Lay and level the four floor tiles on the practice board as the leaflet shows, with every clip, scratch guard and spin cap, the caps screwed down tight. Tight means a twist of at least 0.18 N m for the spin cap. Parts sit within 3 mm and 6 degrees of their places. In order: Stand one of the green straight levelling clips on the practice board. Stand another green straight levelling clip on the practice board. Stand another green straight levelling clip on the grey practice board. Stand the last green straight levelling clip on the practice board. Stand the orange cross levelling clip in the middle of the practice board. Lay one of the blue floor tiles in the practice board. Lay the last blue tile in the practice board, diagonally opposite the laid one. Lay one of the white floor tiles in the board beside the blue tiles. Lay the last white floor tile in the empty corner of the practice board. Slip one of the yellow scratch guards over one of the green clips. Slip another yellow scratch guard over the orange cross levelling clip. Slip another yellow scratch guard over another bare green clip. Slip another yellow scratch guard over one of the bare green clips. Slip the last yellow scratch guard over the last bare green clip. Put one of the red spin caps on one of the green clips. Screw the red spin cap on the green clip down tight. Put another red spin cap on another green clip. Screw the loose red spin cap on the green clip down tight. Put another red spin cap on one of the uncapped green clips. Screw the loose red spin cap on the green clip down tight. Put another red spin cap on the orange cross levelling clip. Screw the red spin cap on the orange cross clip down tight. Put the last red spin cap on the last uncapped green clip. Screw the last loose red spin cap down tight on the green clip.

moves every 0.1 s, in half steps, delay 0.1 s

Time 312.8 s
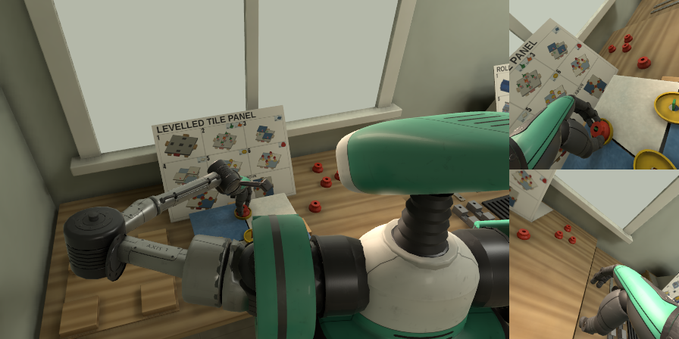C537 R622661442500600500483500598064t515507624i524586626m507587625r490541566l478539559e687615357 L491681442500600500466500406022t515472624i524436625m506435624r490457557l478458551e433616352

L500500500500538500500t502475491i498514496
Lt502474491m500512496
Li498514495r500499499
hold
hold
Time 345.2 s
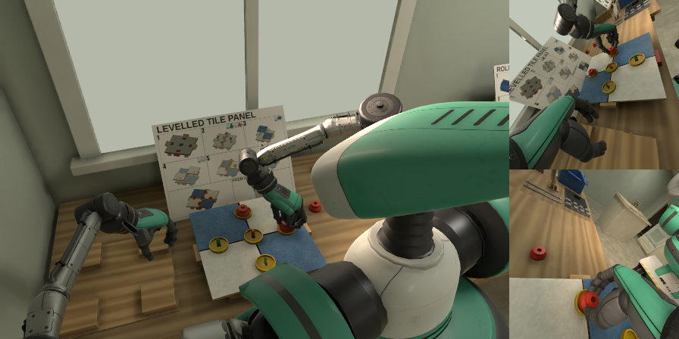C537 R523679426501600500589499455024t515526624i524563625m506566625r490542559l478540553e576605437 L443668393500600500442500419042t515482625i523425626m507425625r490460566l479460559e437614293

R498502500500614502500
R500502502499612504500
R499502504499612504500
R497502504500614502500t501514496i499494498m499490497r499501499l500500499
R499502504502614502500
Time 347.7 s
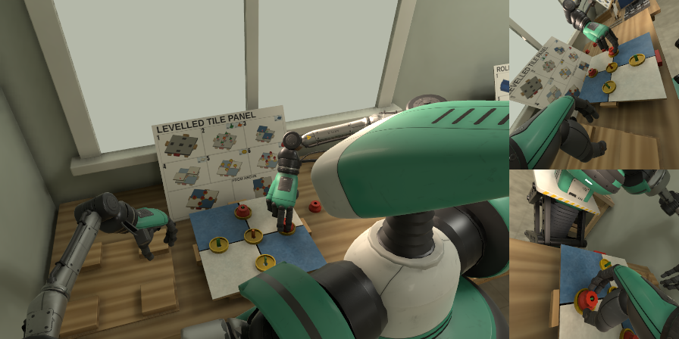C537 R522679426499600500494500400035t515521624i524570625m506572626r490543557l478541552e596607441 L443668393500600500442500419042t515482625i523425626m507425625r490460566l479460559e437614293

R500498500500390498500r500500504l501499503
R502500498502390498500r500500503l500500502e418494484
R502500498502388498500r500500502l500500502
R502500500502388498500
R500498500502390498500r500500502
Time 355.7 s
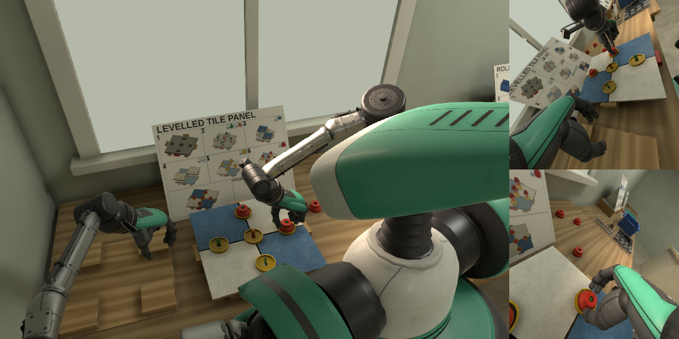C537 R523679427500600500578500562036t515521625i524573625m507572625r490540566l479539559e575596434 L443668393500600500442500419042t515482625i523425626m507425625r490460566l479460559e437614293

R500498500500390500500
R500498502500392498500e563480513
R500500500502392500500
R500500500502390500500
R500498500500390500500
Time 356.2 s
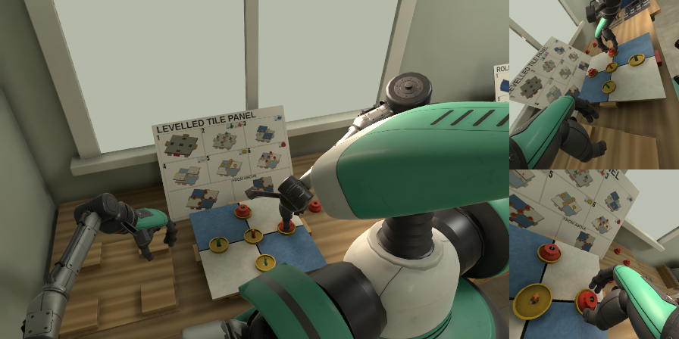C537 R522679427500600500490500600036t515521625i524573625m507572625r490540566l479539559e591590436 L443668393500600500442500419042t515482625i523425626m507425625r490460566l479460559e437614293

R500498500500398500500
R502498500500436502500
R502500500500476502500
R500500502500496502500
R498500500
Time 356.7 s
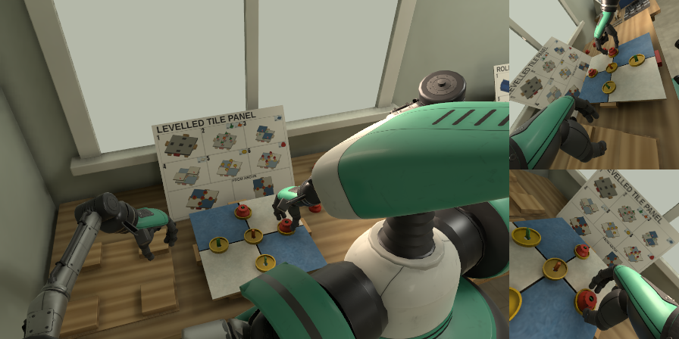C537 R522679427500600501444499583036t515521625i524573625m507572625r490540566l479539559e606590437 L443668393500600500442500419042t515482625i523425626m507425625r490460566l479460559e437614293

hold
hold
hold
R502502502500502500500t500506500i500495500m500495500
R500506502500506500500
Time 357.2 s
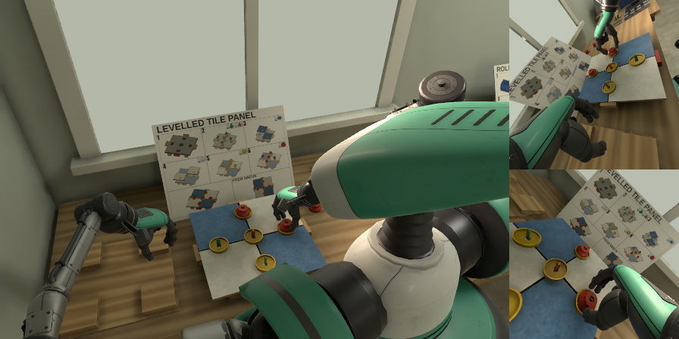C537 R522679427500600501445499583034t515523625i524572625m507571625r490540566l479539559e606591437 L443668393500600500442500419042t515482625i523425626m507425625r490460566l479460559e437614293

R500506502500506500500i500495500m500495500
R500504500500506500500t500500499i500495500m500495500
R500502502500508500500i500495500m500495500
R500502500500516500500i500494500m500499500
R500502500498552500500t501500500i500494500
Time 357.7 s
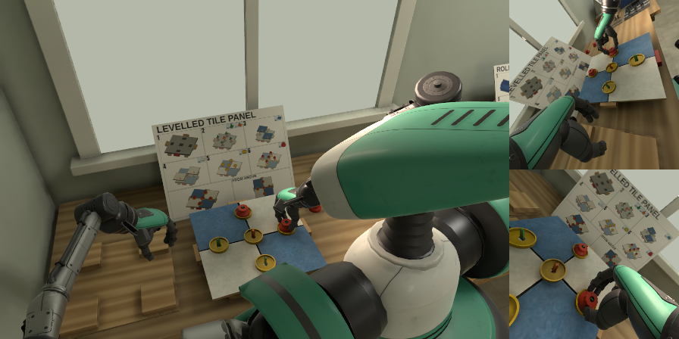C537 R522680427500600501452499588026t515523624i524564626m507565626r490540566l479539559e603591437 L443668393500600500442500419042t515482625i523425626m507425625r490460566l479460559e437614293

R502502498498590500500t501508499i499497499m499495498
R500502498500608500500t501510498i499497498r500500498l500500498
R500502498500612500500t502512498i499496498m500494498r500500497
R500502498500614500500t502512498m500493498l500500497
R501502496498614500500t503513498i499495499m500492498r500500497l500501498e433530491
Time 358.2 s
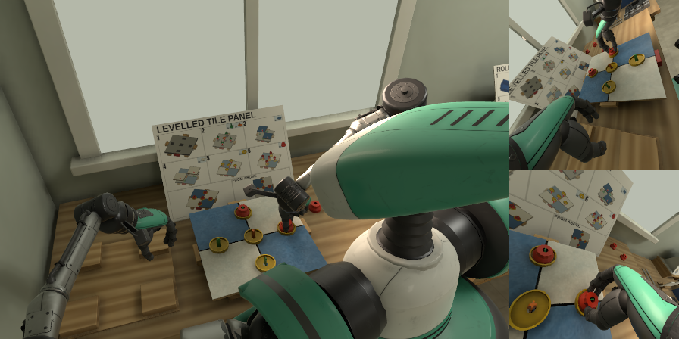C537 R523680427499600501540500591024t514525624i524563625m506565626r490540563l479539557e582597436 L443668393500600500442500419042t515482625i523425626m507425625r490460566l479460559e437614293

R501502496498612500500t503514497i499494498m500491497e444516487
R500502498498612500500e456510487
R498502500498614500500t503515496i498492498m499490496r500501498l500501498
R498502500498614500500t503516496m499489496
R498502500500614502500t503517495e501524506
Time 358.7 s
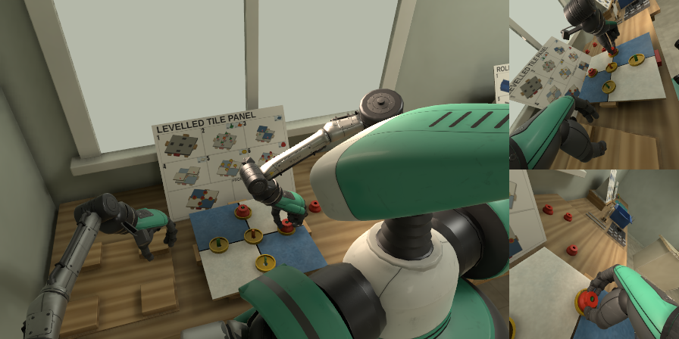C537 R523680427501600500599499514024t514526624i524563626m506565626r490541560l478541554e572602435 L443668393500600500442500419042t515482625i523425626m507425625r490460566l479460559e436614293

R500502500500614502500t503518495i499490497m500488495r500501499
R500504500500614502500t503519495l501500499
R498504502498612502500t503521494m500487495r499501498
R498504502500612502500
R499504504500614502500t504523493i498489496l500500499
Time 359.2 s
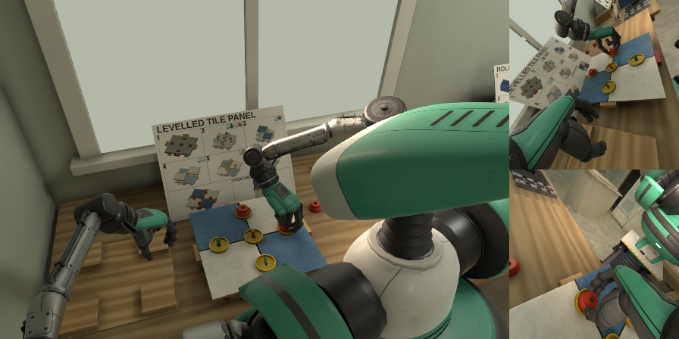C537 R522680426501600500564499423023t514526624i524562625m507565626r490542558l479541553e581607438 L443668393500600500442500419042t515482625i523425626m507425625r490460566l479460559e437614293

R499504504500616502500t504524492m499486494r500500499l500501499
R501504504500614502500t505525492i497488496m499485494
R501502504502614502500t505526492r500501499l500501499
R501504504502614502500t506527491r500501499
R501504506502614502500
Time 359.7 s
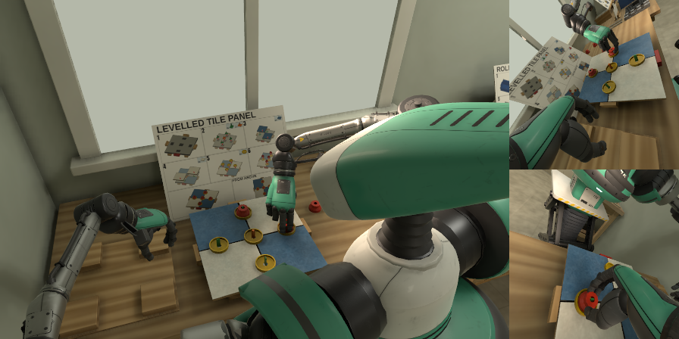C537 R522680426501600500468500405023t514526624i524562625m507565625r490543557l478542552e604607441 L443668393500600500442500419042t515482625i523425626m507425625r490460566l479460559e437614293

R503504507500612502500e589472483 Le500500502
R503502505500606502500
R504502503502598502500
R504502503502572502500
R504502501500536500500
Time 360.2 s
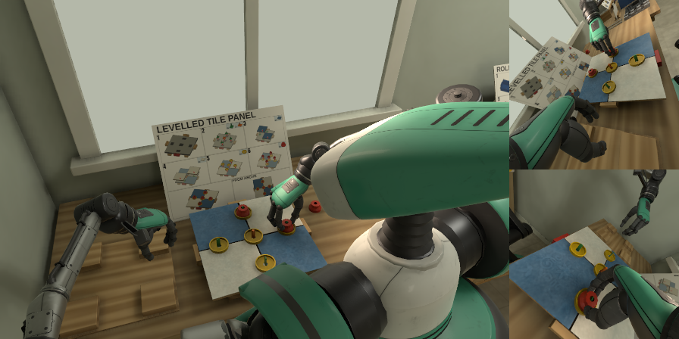C537 R522681427499600500407499464023t515527624i524563626m507565626r490543557l478542552e619596436 L443668393500600500442500419042t515482625i523425626m507425625r490460566l479460559e437614293

R502502500
hold
hold
R502500500500496500500t502513497i499493498m499492497
R502500498500490500500t499500500i500499500m500499500
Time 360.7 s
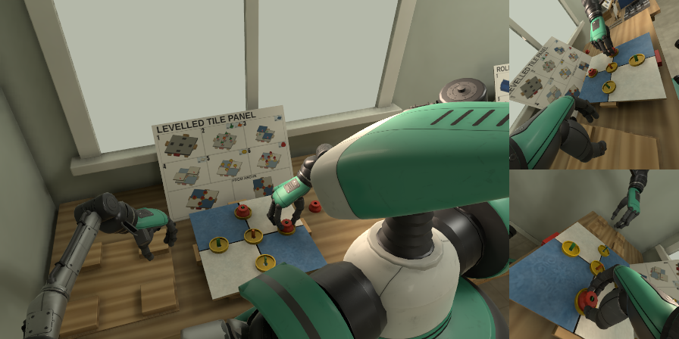C537 R522681427499600500406499467023t515526624i524563626m506565626r490543557l478542552e619595436 L443668393500600500442500419042t515482625i523425626m507425625r490460566l479460559e437614293

R502496498500478498500t500499500i500501500m500501500
R502494500500462498500t500499500i500501500m501502500
R502494500500434498500t500498500i500502500m500503500
R500496500500408500500t500497500i500502500m500504500
R498498498500394500500t500495500i499507499m500506500r500499502l501498502
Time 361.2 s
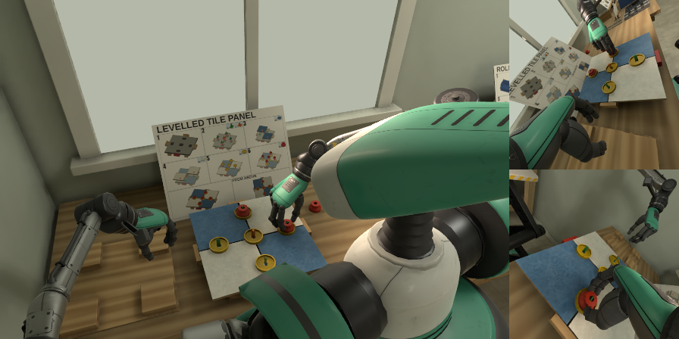C537 R522680427500600500431500428029t515523624i524567626m506568626r490543557l478542552e615604439 L443668393500600500442500419042t515482625i523425626m507425625r490460566l479460559e437614293

R498498498500392500500t500497500r500498506l500499503
R498498498500392500500t500499500i500504500r500499504l501498505e407510508
R500498498500390498500i500501500r500497504l500499503
R500498498500390498500r500498503l500500503
R500498498502392498500r500499503l500500502
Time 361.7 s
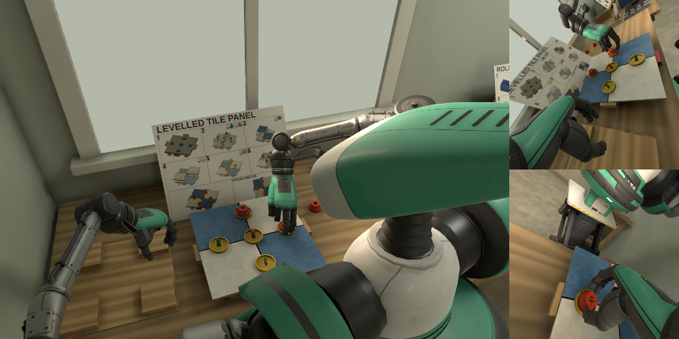C537 R522679426499600499522499402037t515521624i523573626m507573626r490539563l478540557e592608441 L443668393500600500442500419042t515482625i523425626m507425625r490460566l479460559e437614293

R500500500502392498500r500500502
R500500500502392498500l500500501e426492481
R500500500502390498500r500501502l500500501
R502498500504390499500
R500498502504392499500e464462478
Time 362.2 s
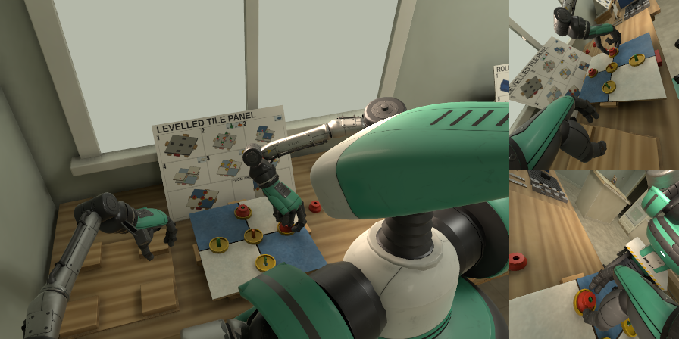C537 R523679426500600499593500464037t515521624i523573625m507573626r490540566l478540559e576606437 L443668393500600500442500419042t515482625i523425626m507425625r490460566l479460559e437614293

R500498502504392501500l501499501e470450478
R500498502502390500500
R502500502502390498500
R501498504502392498500e513466495
R502500500502400500500
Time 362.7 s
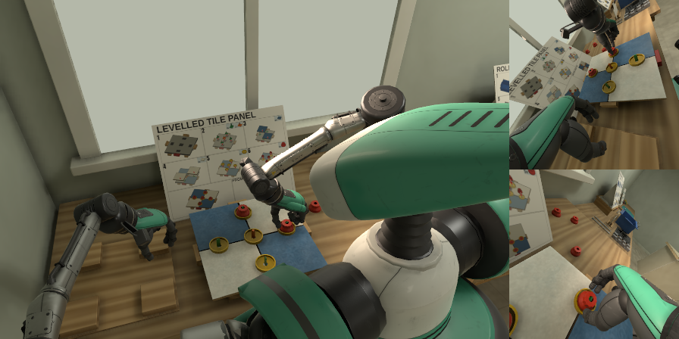C537 R523679427500600500581500559037t515521624i523573625m507573626r490540566l479539560e574596434 L443668393500600500442500419042t515482625i523425626m507425625r490460566l479460559e437614293

R500498498500436500500
R500500498500476500500
hold
hold
R500502502500502500500t500503500i500497500m500496500
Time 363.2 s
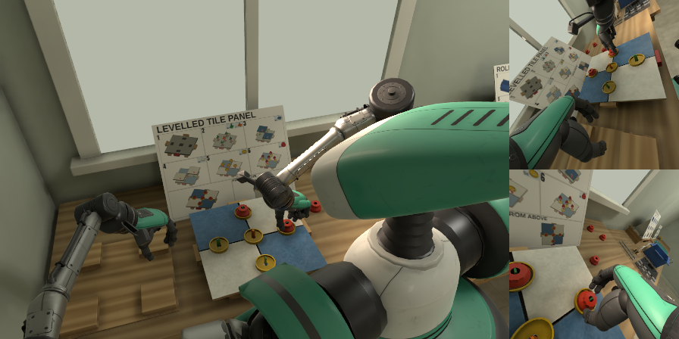C537 R523679427500600500561500579037t515521624i523573625m507573626r490540566l479539560e577593434 L443668393500600500442500419042t515482625i523425626m507425625r490460566l479460559e437614293

R501504504500504500500t500505500i500495500m500494500
R501506504500506500500i500495500m500494500
R500506502500508500500t500504500i500495500m500494499
R500504500500508500500t500499500i500495500m500494500
R502502500500514500500i500495500m500497500
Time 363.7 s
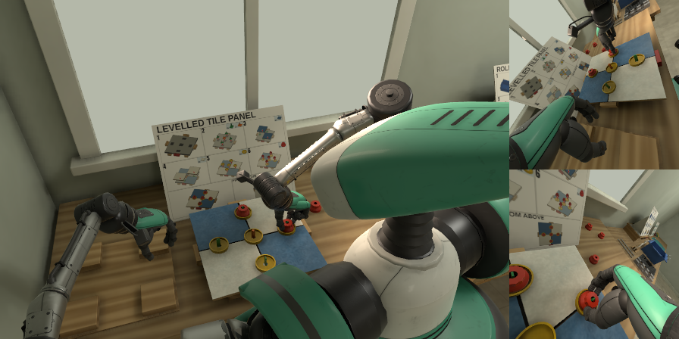C537 R523680427500600500565500576027t515524625i523565626m507566626r490540566l479539560e576595434 L443668393500600500442500419042t515482625i523425626m507425625r490460566l479460559e437614293

R502502498500534500500i500495500m500499500
R500502498500554500500i500495500
R498502500500566500500t501502500i500499500m499498499
R498500498500568500500t501510498i500497499m499494498r500500498l500500499
R500500498500568500500t501511498m499493498r500500497l500500498
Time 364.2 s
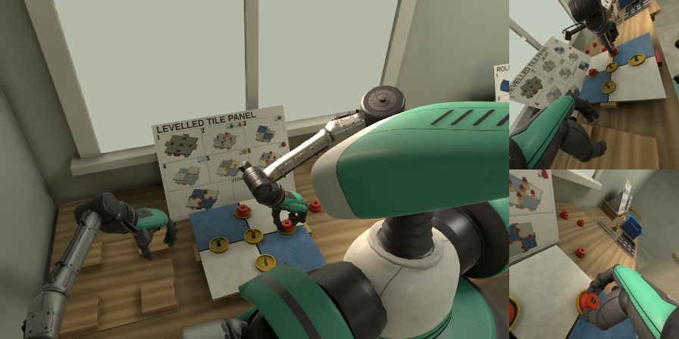C537 R523681427501600500592499538025t515523624i524561626m506565626r490540566l479539560e573599434 L443668393500600500442500419042t515482625i523425626m507425625r490460566l479460559e437614293

R500500498500562502500t501509499i499496499l500500497
R500500498500540502500t501509499r500500497
Rt501510498i499495498m500492497l500501498e498500500
Rt501511497m500491497r500501498
Rt501512497i499495498r500501498l500501499
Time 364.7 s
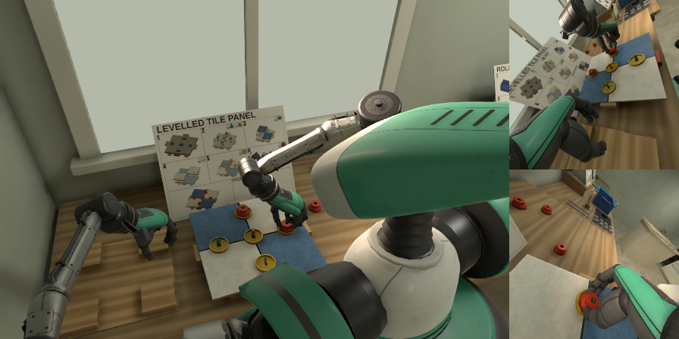C537 R523681427501600500600499509023t515524625i524561625m506565626r490541562l478540556e572601434 L443668393500600500442500419042t515482625i523425626m507425625r490460566l479460559e437614293

R500500500500502500500t501514496i499494498l501500499
R500500500500514500500m500490496
R500500500500530502500t501516496i499493498m500489496r500500499l500500499
R500500500500548502500
R500500500500560502500t501518495i499492497m499488495r500501498l500501499
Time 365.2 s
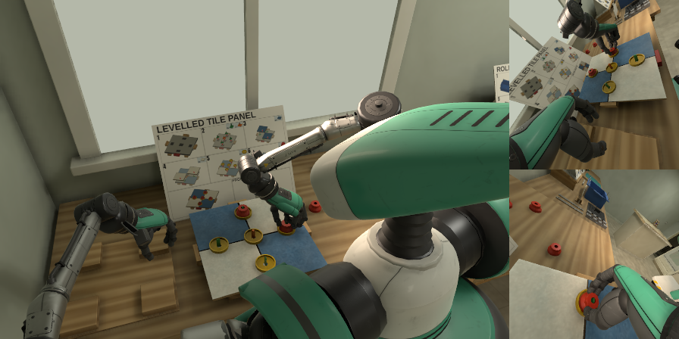C537 R523681427501600500599499489023t515525624i524560625m507565626r490541560l478540555e573603435 L443668393500600500442500419042t515482625i523425626m507425625r490460566l479460559e437614293

R498500500500566502500
R498500500500562502500t502520494i498492497m499486494l500501499
R498500500500540500500t503521494i498492497l500500499
R498500500500516500500
Rt503523494i498490497m499485494r499500499l500500499
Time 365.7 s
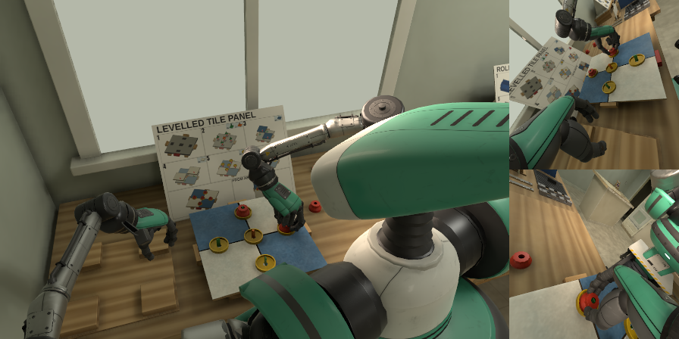C537 R523681427501600500586499449023t514525624i524560625m507565626r490542559l478541553e576605437 L443668393500600500442500419042t515482625i523425626m507425625r490460566l479460559e437614293

Rt503524493m499484494r499501498
R500500500500502502500t503525492i498489496m499483493l500501499
R500500500500514502500e504494501
R500500500502528502500t503526491i498488495m499483492r500500499l501500499
R500500500502546502500
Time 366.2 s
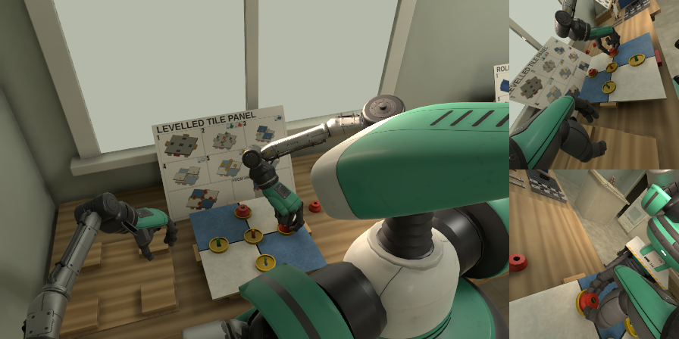C537 R523680427501600499581499441022t515526624i524560625m506565626r490543557l478542552e577605437 L443668393500600500442500419042t515482625i523425626m507425625r490460566l479460559e437614293

R500502500502560502500
R498500502500566502500
R498500502500562500500
R498500502500540500500
hold
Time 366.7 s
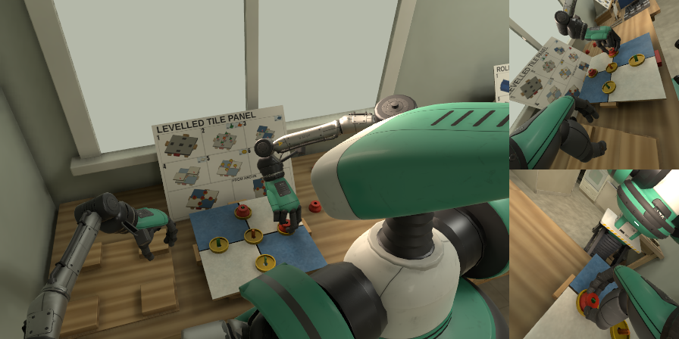C537 R523681426501600499543498410022t514526624i524560625m506565626r490543556l478541551e585606440 L443668393500600500442500419042t515482625i523425626m507425625r490460566l479460559e437614293

hold
R500500502502514502500
R500500502502530502500
R500500502502542500500
R498500502502550500500
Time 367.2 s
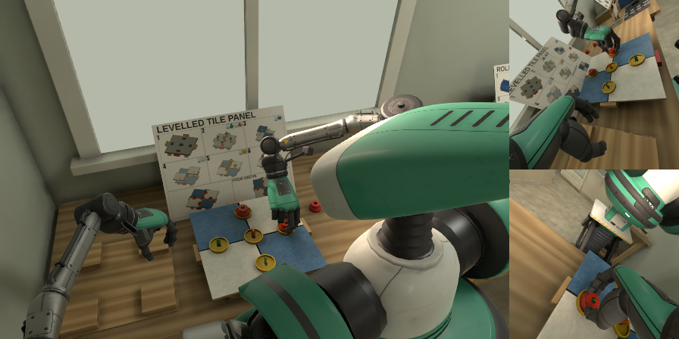C537 R523681426501600499524499403022t513526624i524559625m506566626r490543556l478541551e590606440 L443668393500600500442500419042t515482625i523425626m507425625r490460566l479460559e437614293

R498500502502554500500e544490503
R497500504502550502500
R497500504502532502500t507526492i497490497m499481492
hold
R497502504504504501500
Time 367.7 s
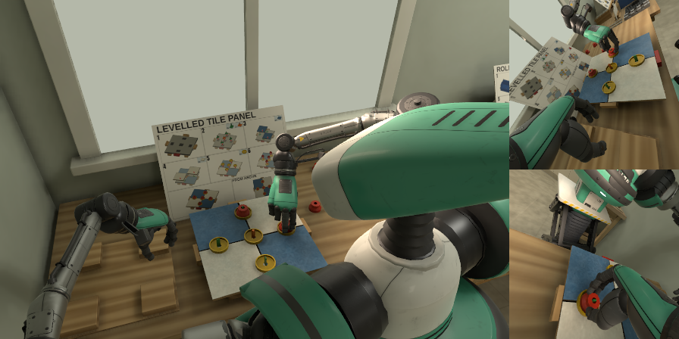C537 R523680426500600498492498400022t511526624i524559625m507566626r490543556l478541551e598605441 L443668393500600500442500419042t515482625i523425626m507425625r490460566l479460559e437614293

Rt510526491i498489496
hold
R497502504502504500500
R497502504502516500500t511526491m498480491
R500500502502526500500
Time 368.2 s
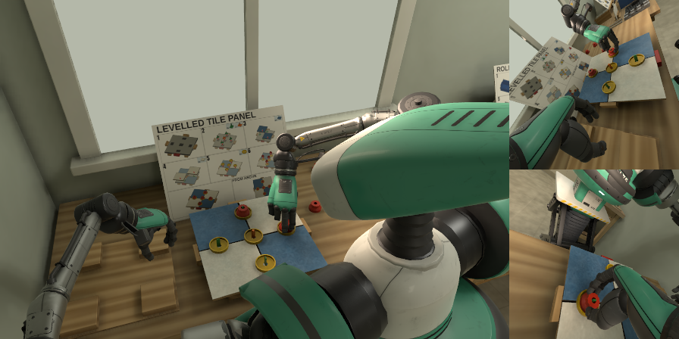C537 R523680426500600498487498401022t511526624i524559625m507566626r490543556l478541551e599605441 L443668393500600500442500419042t515482625i523425626m507425625r490460566l479460559e437614293

R500500502504526501500
R499500504504520501500
Rt503523492m499480491
R495502505502504500500
hold
